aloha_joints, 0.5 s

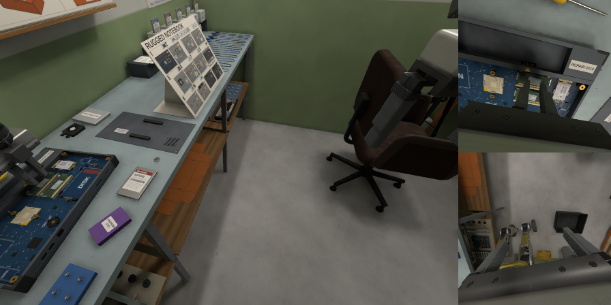R joints -14 121 38 126 -54 88 -131, 306 -264 1140, 0 0 -100, 0 -100 0, 110. L joints 77 74 -88 78 -92 79 85, 434 500 904, 0 0 -100, 98 -17 0, 20. Torso joints 438. Base. Camera 121 -2 1312, 69 -2 -73, -3 -100 0
[1.339, 1.286, -1.533, 1.367, -1.602, 1.378, 1.479, 0.18, -0.241, 2.107, 0.657, 2.195, -0.941, 1.540, -2.282, 1.00, 0.438, 0.000, 0.000, 0.000]

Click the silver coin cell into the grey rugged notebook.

[1.462, 1.117, -1.586, 1.502, -1.615, 1.454, 1.538, 0.26, -0.238, 2.109, 0.660, 2.189, -0.935, 1.546, -2.285, 1.00, 0.436, 0.000, 0.000, 0.000]
